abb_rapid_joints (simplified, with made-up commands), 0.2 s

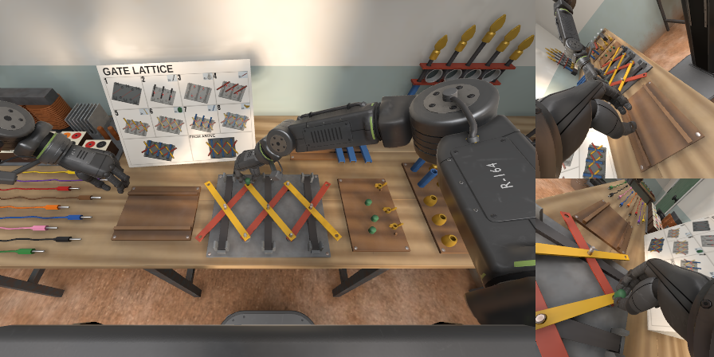R joints 89 14 -121 82 112 -23 -27, 503 59 52, 0 0 -100, 18 98 0, 10, tips 13 28 104, 21 50 106, 5 50 105, -8 36 47, -18 35 43. L joints 100 81 -113 98 127 -69 -85, 413 363 150, 0 0 -100, 0 100 0, 20, tips 13 -23 104, 20 -56 105, 6 -56 105, -8 -34 56, -18 -33 50. Torso joints 739. Base. Head 0 55. Camera 126 2 598, 57 0 -82, 0 -100 0
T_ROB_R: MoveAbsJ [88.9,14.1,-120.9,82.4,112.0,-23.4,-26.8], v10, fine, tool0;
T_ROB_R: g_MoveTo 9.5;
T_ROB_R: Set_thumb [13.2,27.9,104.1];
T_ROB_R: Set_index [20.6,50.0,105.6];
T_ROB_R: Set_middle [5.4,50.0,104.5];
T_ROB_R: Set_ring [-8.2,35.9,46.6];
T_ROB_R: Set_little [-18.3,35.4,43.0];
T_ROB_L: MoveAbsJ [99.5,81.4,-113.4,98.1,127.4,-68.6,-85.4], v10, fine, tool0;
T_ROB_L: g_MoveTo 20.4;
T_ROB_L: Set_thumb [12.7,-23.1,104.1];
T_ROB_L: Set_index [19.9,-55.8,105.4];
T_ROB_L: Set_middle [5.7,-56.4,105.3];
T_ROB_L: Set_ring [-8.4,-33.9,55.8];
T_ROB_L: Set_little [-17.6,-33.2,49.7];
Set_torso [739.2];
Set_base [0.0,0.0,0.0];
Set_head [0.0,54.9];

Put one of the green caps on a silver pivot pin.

T_ROB_R: MoveAbsJ [87.8,13.7,-121.3,81.3,112.4,-22.8,-27.9], v30, fine, tool0;
T_ROB_R: g_MoveTo 0.0;
T_ROB_R: Set_thumb [15.0,39.4,100.2];
T_ROB_R: Set_index [19.2,42.5,102.6];
T_ROB_R: Set_middle [5.1,46.3,103.0];
T_ROB_R: Set_ring [-8.3,36.0,46.3];
T_ROB_R: Set_little [-18.0,35.4,43.2];
T_ROB_L: MoveAbsJ [99.5,81.4,-113.5,98.1,127.4,-68.5,-85.4], v10, fine, tool0;
T_ROB_L: Set_middle [5.7,-56.5,105.3];
T_ROB_L: Set_little [-17.3,-33.2,49.8];
Set_base [0.0,-0.1,0.0];
